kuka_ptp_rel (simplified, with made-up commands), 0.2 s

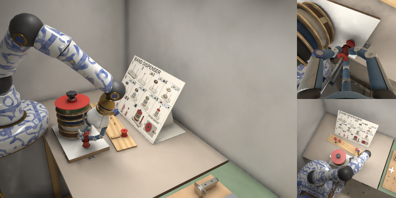R joints 69 44 35 102 -19 71 80, 321 -234 78, -33 35 -87, -30 -92 -26, 23, tips 0 -22 147, 12 6 143, -20 10 147. Torso joints 583. Base. Camera 64 -1043 676, 49 74 -46, 84 -54 4

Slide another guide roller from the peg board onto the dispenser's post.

PTP_REL {A1 -0.07, A2 -0.07, A3 0.02, A4 -0.07, A5 0.08, A6 0.12, A7 0.02}
GRIP(32.1)
SET_thumb({thumb_x 0.0, thumb_y -5.0, thumb_z 0.2})
SET_index({index_x 5.5, index_y 3.0, index_z 1.0})
SET_middle({middle_x -4.6, middle_y 2.3, middle_z 0.2})
